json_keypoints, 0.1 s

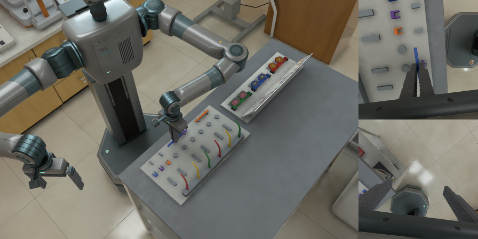R 503 -468 266, 0 1 -100, -64 -77 0, 128. L 486 26 65, 0 -1 -100, -98 -17 0, 6. Base. Camera 1179 -359 1316, -50 30 -81, 59 80 -7
{"right": {"points": [502.8, -469.0, 386.1, 550.4, -411.6, 266.5, 455.2, -525.0, 265.8]}, "left": {"points": [485.5, 27.3, 185.2, 472.6, 23.7, 65.2, 498.6, 28.3, 65.2]}, "base": [0.0, 0.0, 0.000]}

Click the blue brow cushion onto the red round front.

{"right": {"points": [502.7, -469.4, 385.9, 550.2, -412.1, 266.2, 455.0, -525.4, 265.6]}, "left": {"points": [480.4, 102.9, 185.5, 470.2, 101.1, 65.5, 490.0, 104.4, 65.5]}, "base": [0.1, -0.1, -0.001]}
